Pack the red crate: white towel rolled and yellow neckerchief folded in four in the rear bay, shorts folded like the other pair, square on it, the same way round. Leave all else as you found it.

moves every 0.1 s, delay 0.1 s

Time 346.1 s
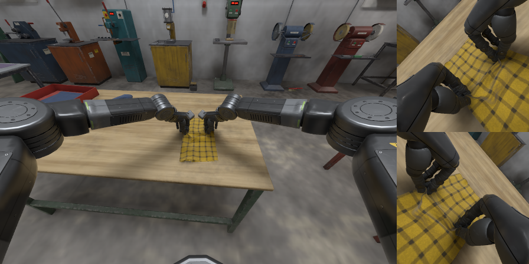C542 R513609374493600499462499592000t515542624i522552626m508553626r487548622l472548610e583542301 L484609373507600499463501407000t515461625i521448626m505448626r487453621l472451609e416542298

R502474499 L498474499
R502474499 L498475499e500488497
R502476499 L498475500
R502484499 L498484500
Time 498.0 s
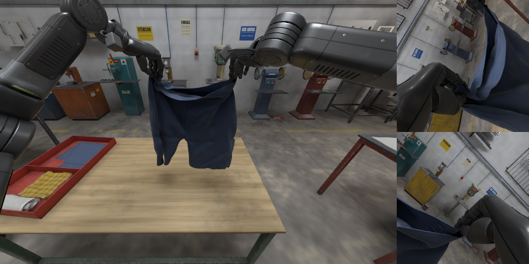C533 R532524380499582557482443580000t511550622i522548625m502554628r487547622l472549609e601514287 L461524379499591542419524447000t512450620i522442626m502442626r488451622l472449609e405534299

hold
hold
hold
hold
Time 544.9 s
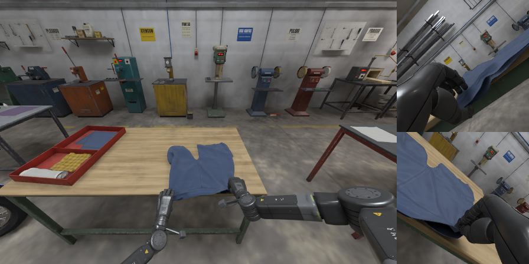C532 R544663363500591541494459591000t510550622i522548625m502554628r487547622l472549609e606585294 L464675358499562579492578438031t515478624i521432626m504433626r488432622l472430609e418635247

L500498498t500495500i500507500m500507499r500505500l500505500
L500498498t500495500i500508499m500507499r500505500l500505500
L500498497t500495500i500508499m500506499r500505500l500505500
Lt500495500i500508499m500507499r500505500l500505500
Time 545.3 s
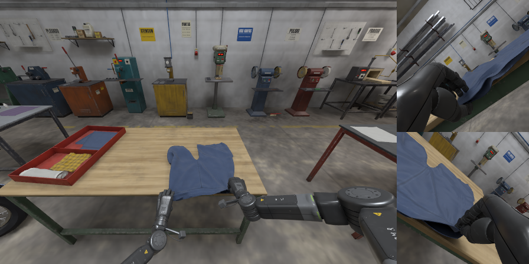C532 R544663363500591541494459591000t510550622i522548625m502554628r487547622l472549609e606585294 L464674357499562579492579439020t515473625i521437626m504439626r488437622l472435609e418635246

L499499498t500495500i500508499m500506499r500505500l500505500
L499499498t500494500i500508499m500506499r500506500l500505500
L499499498t500493500i499508499m500507499r500506500l500505500
L499499498t500493499i499508499m500507499r500506500l500505500
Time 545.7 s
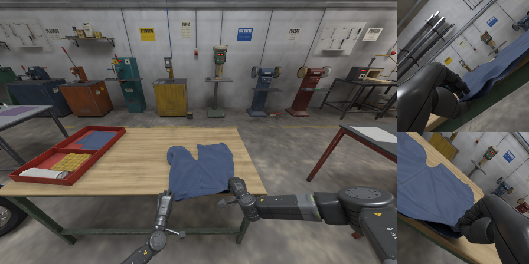C532 R544663363500591541494459591000t510550622i522548625m502554628r487547622l472549609e606585294 L464674357499561579492579439011t515468625i522443626m504443626r488444622l472442609e417635246

L499499498t500492499i500508498m500508499r500506500l501506500
L499499499t499492499m500503498r500505500l501506500
Lt500494499
Lt501481493i498511496m501508497
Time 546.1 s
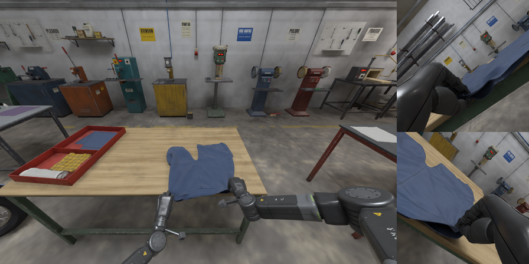C532 R544663363500591541494459591000t510550622i522548625m502554628r487547622l472549609e606585294 L464673356499562579492578438002t515464626i522449626m503447627r488452622l472449610e417635245

Lt504466484i497519492m501512495
Lt506457474i496526486m501515492
Lt506456474
Lm501513493
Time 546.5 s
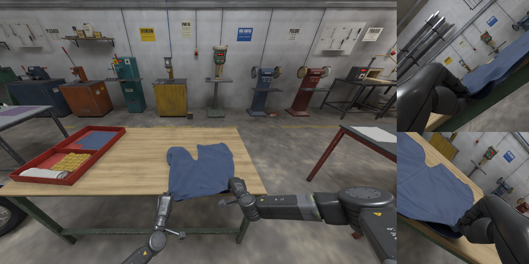C532 R544663363500591541494459591000t510550622i522548625m502554628r487547622l472549609e606585294 L463673356499562579492578439000t516462625i522449626m506449626r488453622l473451609e417635245

hold
Lm500514492
Li496527486m503513493
hold
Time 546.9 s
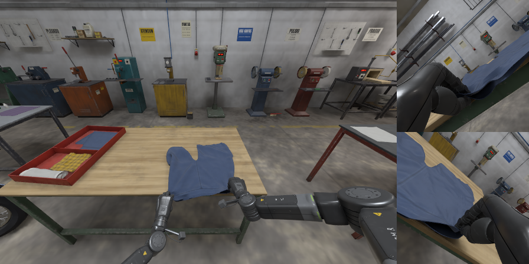C532 R544663363500591541494459591000t510550622i522548625m502554628r487547622l472549609e606585294 L463673356499562579492578439000t516461625i522449626m503451625r488453622l473451609e417635245

hold
R500493498502500500500 L499487503498500500500t506456474
R501484497505500500500 L499468508494499499500
R502478496507500500500 L499453511492498498500e495498500
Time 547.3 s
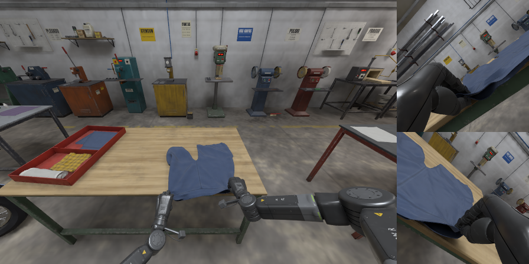C532 R544662363500591542494458591000t510550622i522548625m502554628r487547622l472549609e606585294 L463672356499562578492578438000t516462625i522449626m503452625r488453622l473451609e417635244

R503476495507500500500 L500449510492498497500e488494510
R503468499505500500500e510485497 L500448510492499499500e482488521
R503456504e512476498 L502447510491500499500e481485529
R504449508e513470498 L503447510490500500500e483482534
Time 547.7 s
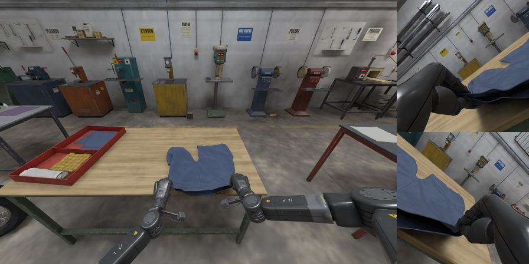C532 R546650363500587550494450586000t510550622i522548625m502554628r487547622l472549609e610582291 L463650361499572570496570428000t516461625i522449626m503452625r488453622l473451609e412633248

R504448509e512470497 L503448509490500500500e487481537
R504445509e511470496 L503445509490501500500e491480540
R504446508e510471495 L504446508490501500500e496480541
R505446508e509472494 L504446508490500500500e501478542
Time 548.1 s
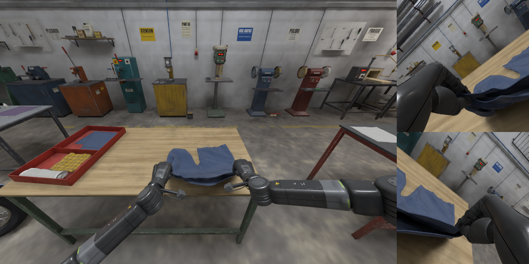C532 R547629366499587550494450587000t510550622i522548625m502554628r487547622l472549609e615570290 L465629365499581559496559420000t516461625i522449626m503452625r488453622l473451609e407625262

R504446508e508473494 L503446509491500500500
R504446505e508473493 L503446507493500500500
R504447502e507473492 L504446502e505487523
R505446500e507473491 L504446499e509480529
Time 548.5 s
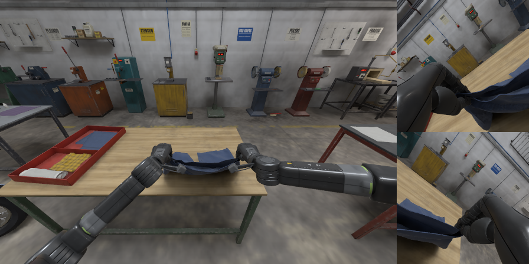C532 R549611369499587550494450587000t510550622i522548625m502554628r487547622l472549609e618559287 L466611368499586550496550414000t516461625i522449626m503452625r488453622l473451609e408616278

R504446498e506474490 L504446499e508477530
R504447498e504477490 L504447499e510475531
R504445499e503476491 L504445499e512473529
R504447499e502477491 L504447499e513471528
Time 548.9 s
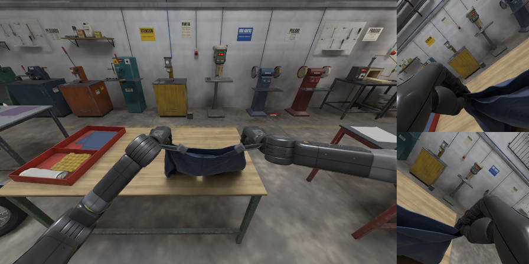C532 R551589369499587550494450587000t510550622i522548625m502554628r487547622l472549609e621549283 L468589368499587550495550413000t516461625i522449626m503452625r488453622l473451609e412607290

R504446499e501478492 L504446499e513469527
R504449494e502480490 L505450494
R505454488 L505454488
R506456483 L505457483
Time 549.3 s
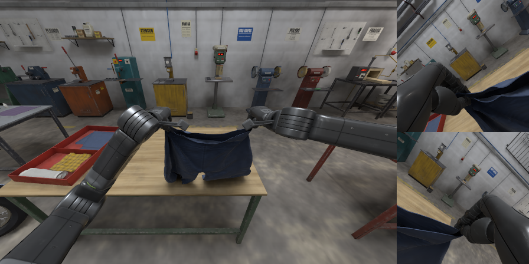C532 R553569368499587550494451587000t510550622i522548625m502554628r487547622l472549609e622540280 L470569367499587550495550413000t516461625i522449626m503452625r488453622l473451609e417595301

R506457482 L505457481
R506457482 L505457482
R505459483e502486488 L505458483
R504469483 L504469483
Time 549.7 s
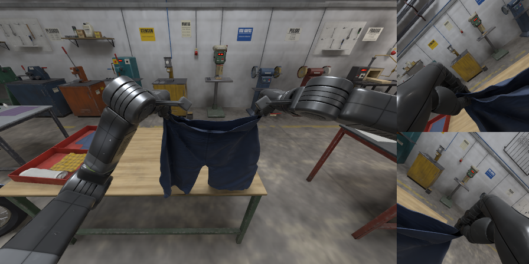C532 R556550361499587550494450587000t510550622i522548625m502554628r487547622l472549609e624535274 L473550360499587550496550413000t516461625i522449626m503452625r488453622l473451609e423583308

R502483481 L502484481
R501494480 L501495480e498493501
R501497480 L501496480e486485500
R501496481 L501496480e475474498
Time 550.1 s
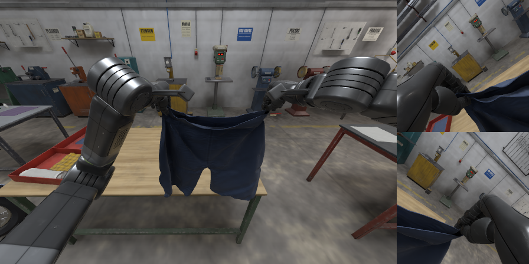C532 R557544354499587550494450587000t510550622i522548625m502554628r487547622l472549609e625533270 L474544353499587550496550413000t516461625i522449626m503452625r488453622l473451609e425577310

R501497481 L500497481e473473497
R500497485 L500497486e481479497
hold
L499498498
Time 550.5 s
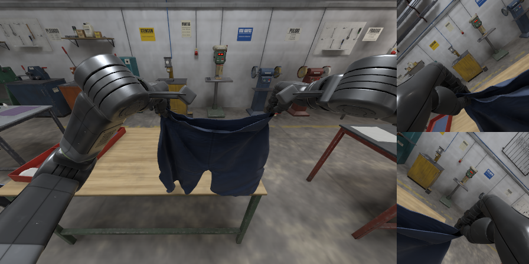C532 R558543348499587550494450587000t510550622i522548625m502554628r487547622l472549609e628534266 L475543347499587550496550414000t516461625i522449626m503452625r488453622l473451609e417566310

hold
hold
hold
hold
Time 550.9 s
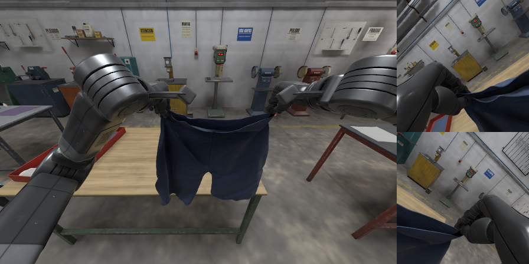C532 R558543348499587550494450587000t510550622i522548625m502554628r487547622l472549609e627534266 L475543347499587550496550413000t516461625i522449626m503452625r488453622l473451609e416566309

R498497497 L498498497
L498499497
hold
L499499498
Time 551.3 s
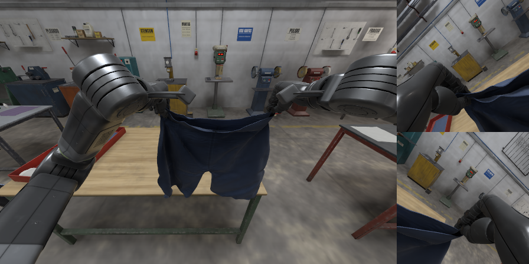C532 R558543348499587550494450587000t510550622i522548625m502554628r487547622l472549609e627534266 L475543347499587550496550413000t516461625i522449626m503452625r488453622l473451609e416566309

hold
hold
hold
hold
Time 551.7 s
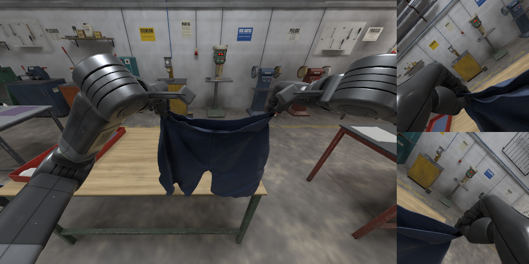C532 R558543348499587550494450587000t510550622i522548625m502554628r487547622l472549609e627534266 L475543347499587550496550413000t516461625i522449626m503452625r488453622l473451609e416566309

hold
hold
hold
hold
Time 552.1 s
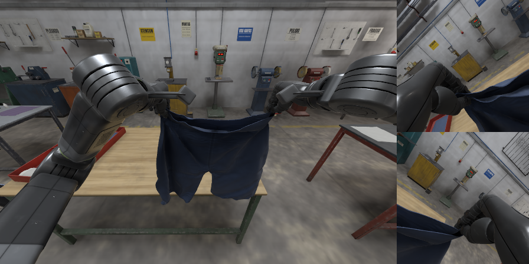C532 R558543348499587550494450587000t510550622i522548625m502554628r487547622l472549609e627534266 L475543347499587550496550413000t516461625i522449626m503452625r488453622l473451609e416566309

hold
hold
hold
hold
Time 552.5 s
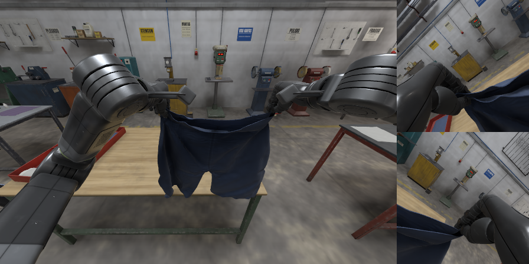C532 R558543348499587550494450587000t510550622i522548625m502554628r487547622l472549609e627534266 L475543347499587550496550413000t516461625i522449626m503452625r488453622l473451609e416566309

hold
hold
hold
hold
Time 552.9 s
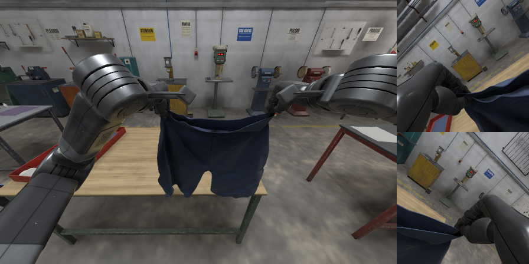C532 R558543348499587550494450587000t510550622i522548625m502554628r487547622l472549609e627534266 L475543347499587550496550413000t516461625i522449626m503452625r488453622l473451609e416566309

hold
hold
hold
hold
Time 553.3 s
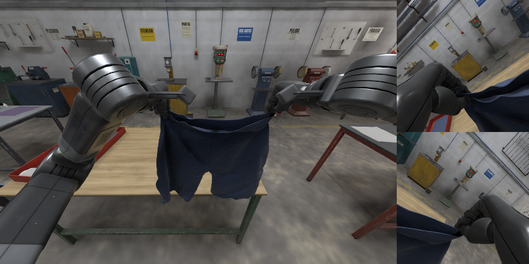C532 R558543348499587550494450587000t510550622i522548625m502554628r487547622l472549609e627534266 L475543347499587550496550413000t516461625i522449626m503452625r488453622l473451609e416566309

hold
hold
hold
hold
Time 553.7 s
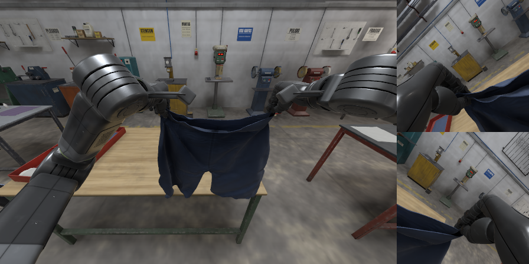C532 R558543348499587550494450587000t510550622i522548625m502554628r487547622l472549609e627534266 L475543347499587550496550413000t516461625i522449626m503452625r488453622l473451609e416566309

hold
hold
hold
hold
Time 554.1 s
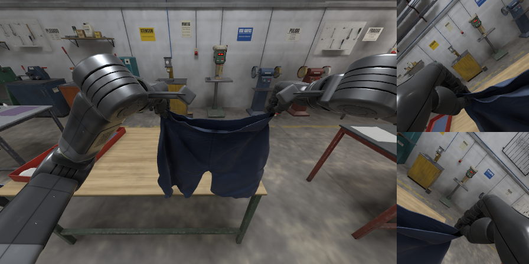C532 R558543348499587550494450587000t510550622i522548625m502554628r487547622l472549609e627534266 L475543347499587550496550413000t516461625i522449626m503452625r488453622l473451609e416566309

hold
hold
hold
hold
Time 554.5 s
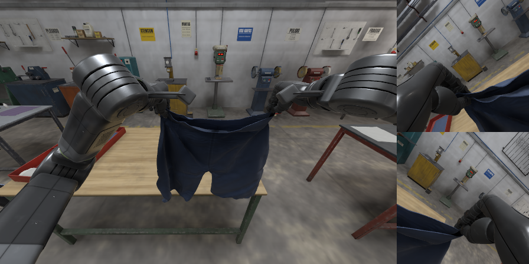C532 R558543348499587550494450587000t510550622i522548625m502554628r487547622l472549609e627534266 L475543347499587550496550413000t516461625i522449626m503452625r488453622l473451609e416566309

hold
hold
hold
hold
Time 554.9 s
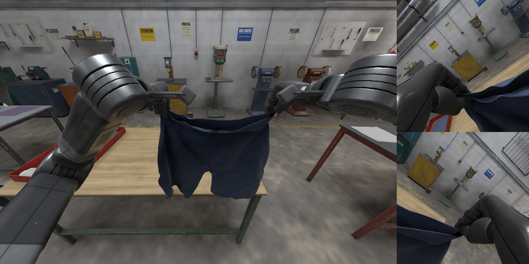C532 R558543348499587550494450587000t510550622i522548625m502554628r487547622l472549609e627534266 L475543347499587550496550413000t516461625i522449626m503452625r488453622l473451609e416566309

hold
hold
hold
hold
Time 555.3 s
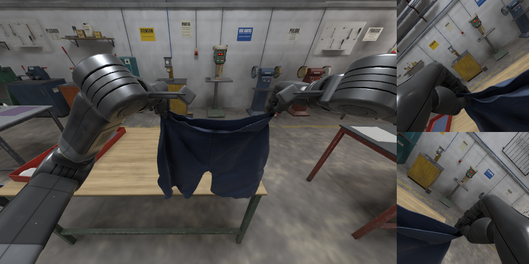C532 R558543348499587550494450587000t510550622i522548625m502554628r487547622l472549609e627534266 L475543347499587550496550413000t516461625i522449626m503452625r488453622l473451609e416566309

hold
hold
hold
hold
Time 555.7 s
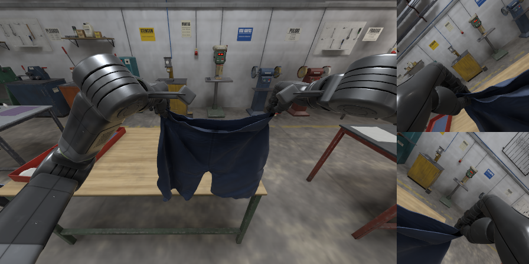C532 R558543348499587550494450587000t510550622i522548625m502554628r487547622l472549609e627534266 L475543347499587550496550413000t516461625i522449626m503452625r488453622l473451609e416566309

hold
hold
hold
hold
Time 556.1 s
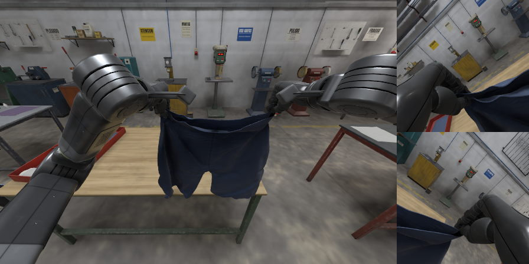C532 R558543348499587550494450587000t510550622i522548625m502554628r487547622l472549609e627534266 L475543347499587550496550413000t516461625i522449626m503452625r488453622l473451609e416566309

hold
R499498491497500500500 L498499491497500500500e486482496
R499499483494500500500 L498499483494500500500e478468493
R500498478492500500500e500497496 L497498478492500499500e477462491
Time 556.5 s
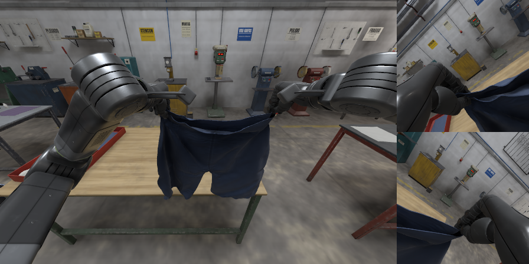C532 R558543347499587548494452587000t510550622i522548625m502554628r487547622l472549609e627533266 L475543346499587548495548413000t516461625i522449626m503452625r488453622l473451609e415564309

R500499478492500500500e501497494 L497499478492500499500e484468491
R500499479492500500500 L497499479491500500500e487473492
R500501481492500499500 L497501481491500500500e489477492
R500510488493500499500 L498510488493500500500e489486492
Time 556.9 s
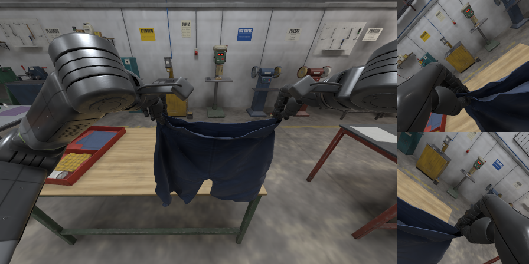C532 R559543339499592539494461592000t510550622i522547625m502555628r487547622l472549609e628532264 L474543337499592539496539408000t516461625i522449626m503452625r488453622l473451609e407550305

R500521495495500500500i496478488 L499521495495500500500e485494491
R500528500495500500500 L499527500496500500500e485501492
R500529500496500500500 L498528500496500500500e487501492
R499528500496500500500 L498529500495500500500e488503493
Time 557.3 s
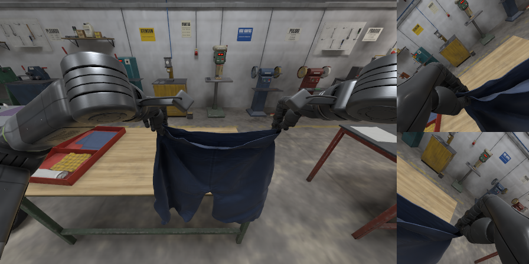C532 R559552336500595530494470595000t510550622i522547625m502555628r487547622l472549609e629534263 L474552334499595531496531405000t516461625i522449626m503452625r488453622l473451609e402547302

R499529500496500500500 L499529500495500500500e488501493
R500532502494500500500 L499532502494500499500e489500492
R500536505493500500500 L499536505493500499500e491505494
R499539507492500500500 L498539507492500500500e494515498
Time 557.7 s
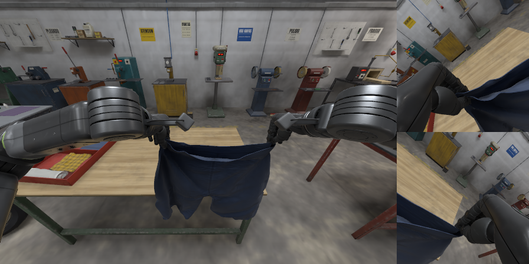C532 R559563336500597525494475597000t510550622i522547625m502555628r487547622l472549609e630538264 L474564335500597524496524403000t516461625i522449626m503452625r488453622l473451609e398547299

R499539507492500500500 L499539507492500500500e496518500
R499539507492500500500 L499539507492500500500
R499539507492500500500 L499539507492500500500
R499537507493500500500 L499538507493500500500
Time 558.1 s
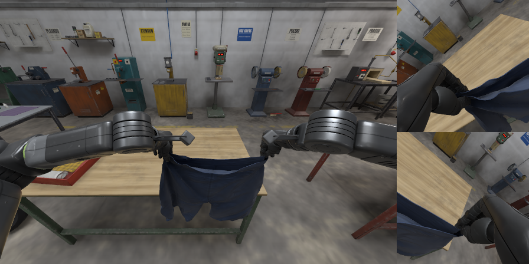C532 R559582339500599512494488599000t510550622i522547625m502555629r487547622l472549609e629541267 L474582338500599512496512401000t516461625i522449626m503452625r488453622l473451609e396554298

R499536507495500500500 L499536507495500500500
R499535507496500500500 L499535507496500500500
R499535507496500500500 L499535507497500500500
R500534507496500500500m504480489e494505511 L499535507497500499500
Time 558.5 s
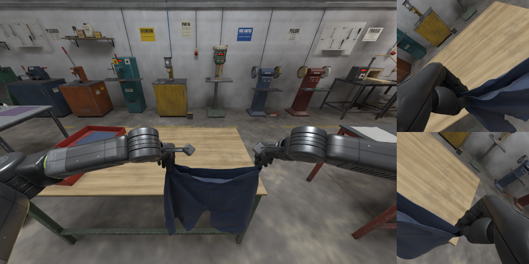C532 R559596342500600505494495600000t510550622i522547625m502555629r487547622l472549609e628545272 L474596340500600505496505400000t516461625i522449626m503452625r488453622l473451609e396563298

R500532507497500500500e495506510 L499533507497500499500
R499521504498500500500 L499521504497500500500
hold
Rt511534478
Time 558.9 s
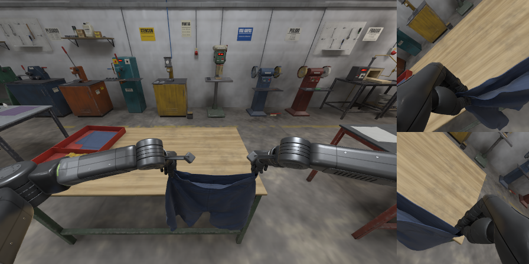C532 R559609344500600500493500600000t510550622i521545624m501555628r487547622l472549609e626548276 L474609343500600500496500400000t516461625i522449626m503452625r488453622l473451609e396569297

L499498498
hold
R500498499
hold
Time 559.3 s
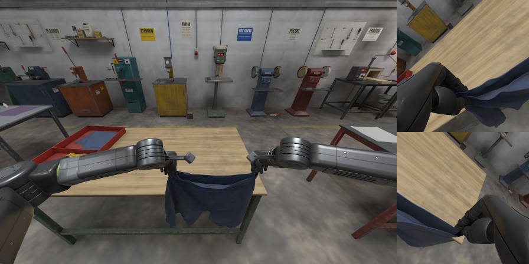C532 R559609344500600500494500600000t510550622i521545624m501555628r487547622l472549609e626548276 L474609343500600500496500400000t516461625i522449626m503452625r488453622l473451609e396569298

L499499500
hold
hold
hold
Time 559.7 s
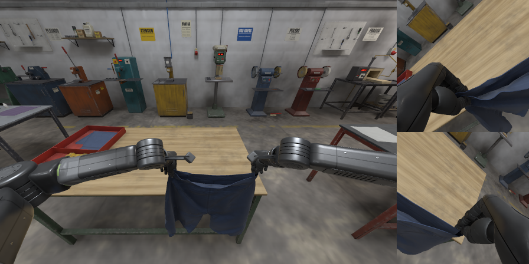C532 R559609344500600500494500600000t510550622i521545624m501555628r487547622l472549609e626548276 L474609343500600500496500400000t516461625i522449626m503452625r488453622l473451609e396569298

hold
R499501499e500506501 L499501500e501509500
R499505499e501518501 L499505500e502520499
R500512499e502529500 L499512499e503530499
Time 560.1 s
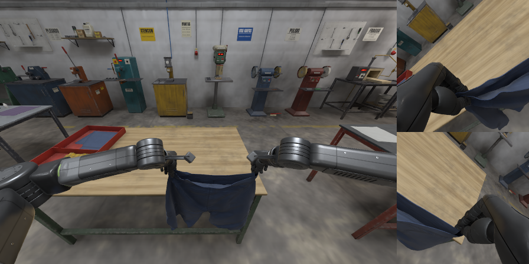C532 R559609344500600500493500600000t510550622i521545624m501555628r487547622l472549609e626548276 L474609343500600500496500400000t516461625i522449626m503452625r488453622l473451609e396570298

R500517499e502534500 L500517499e503534500
R500523499e501538501 L500523499e503538500
R499526499e501540501 L499527499e503540499
R499524499e501535501 L499524499e502535500
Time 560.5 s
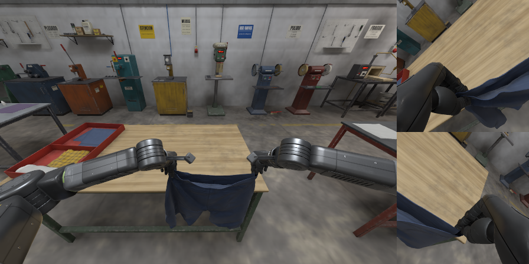C533 R559610344500600500494500600000t510550622i521545624m501555628r487547622l472549609e627554275 L474610343500600500496500400000t516461625i522449626m503452625r488453622l473451609e397576297

R499521499e501532501 L499522499e502532501
R500520499e501531502 L499520499e502530502
R500521499e501531502 L499521499e502531502
R499522499e501531502 L499522499e502531502
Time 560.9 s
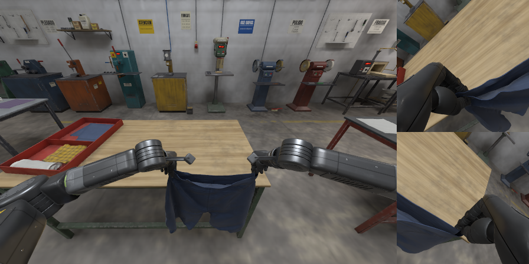C534 R559611342500600500494500600000t510550622i521545624m501555628r487547622l472549609e627559274 L474611341500600500496500400000t516461625i522449626m503452625r488453622l473451609e398581295

R499520499e501529503 L499520499e502530503
R499521499e501530503 L499521499e502531504
R500523499499500500500e501533503 L499523499e503533504
R500524499e501534503 L499524499e503534504
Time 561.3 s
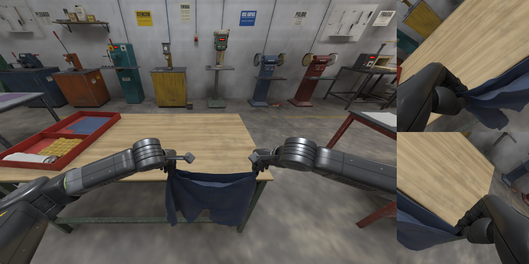C535 R559610338500600500493500600000t510550622i521545624m501555628r487547622l472549609e628560271 L474610337500600500496500400000t516461625i522449626m503452625r488453622l473451609e399583292

R500522500e501532503 L500522499e503533505
R499522499e501532503 L499522499499500500500e503533505
R499520499e501531503 L499520499e503532505
R499520499e501530503 L499520499e503532505
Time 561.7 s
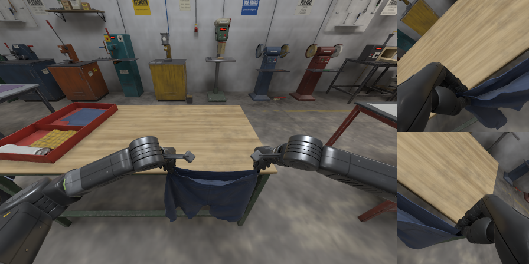C537 R559609334500600499493501600000t510550622i521545624m501555628r487547622l472549609e628563267 L474609333500600499496499400000t516461625i522449626m503452625r488453622l473451609e400586289

R500519499e501530503 L499520499e504532505
R500519499e501531504 L499519499e504532506
R500518499e501532504 L500517499501500500500e505533507
R499514499e501531505 L500514498e506532509
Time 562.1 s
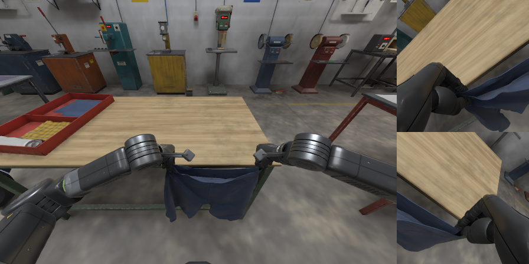C539 R559607329500600499494501600000t510550622i521545624m501555628r487547622l472549609e629566264 L474608328500600499496499400000t516461625i522449626m503452625r488453622l473451609e402590287

R499509498501500500500e500527505 L499510498e507528508
Re499518503 Le506519504
L499498499
hold
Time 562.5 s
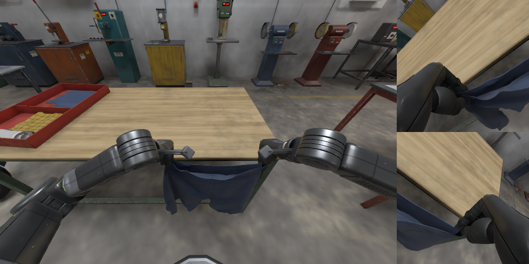C542 R559603323500600500494500600000t510550622i521545624m501555628r487547622l472549609e629568260 L474603322500600500496500400000t516461625i522449626m503452625r488453622l473451609e404592284

R499499499
hold
hold
hold
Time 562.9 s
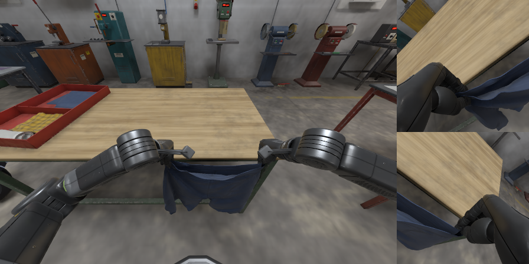C542 R559603324499600500494500600000t510550622i521545624m501555628r487547622l472549609e629569261 L474603323500600500496500400000t516461625i522449626m503452625r488453622l473451609e405592285

hold
hold
R500499499
hold
